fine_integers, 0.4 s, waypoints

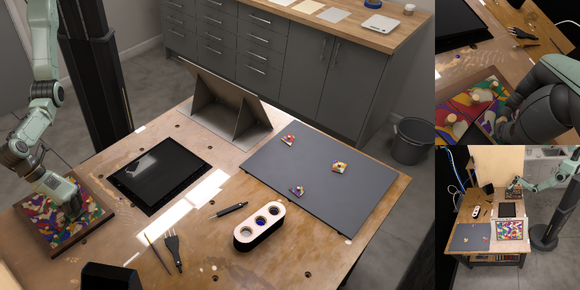R 675 284 55, 0 1 -100, 21 98 1, 0, tips 19 42 149, 21 70 150, 8 52 87, -13 49 77. Base. Camera 1281 890 1027, -71 -13 -69, -18 98 0
67515,28401,5539,3354,31218,97,15,1917,4163,14883,2142,6953,15043,773,5223,8662,-1311,4872,7686,0,0,0

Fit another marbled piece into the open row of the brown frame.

67656,28547,4376,3219,31251,184,37,1934,4393,14832,2156,6753,14983,766,5202,8724,-1313,4874,7677,5,0,-3
